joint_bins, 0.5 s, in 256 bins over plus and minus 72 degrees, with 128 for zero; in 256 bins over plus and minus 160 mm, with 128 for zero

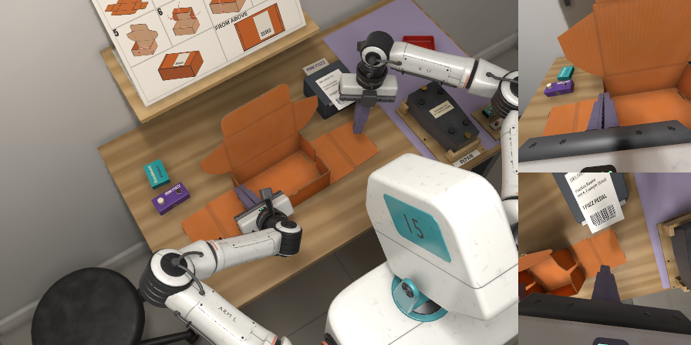R joints 104 39 -101 77 -69 89 -111, 523 -217 107, -9 16 -98, -53 -84 -9, 0. L joints 106 26 -127 123 -153 76 -60, 548 116 61, 83 2 -55, 2 -100 -1, 2. Torso joints 297. Base. Camera -44 313 1341, 43 -18 -89, -51 -86 -7

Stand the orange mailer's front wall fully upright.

123 133 124 127 112 123 76 0 128 128 128 128 128 128 128 0 127 128 128 128
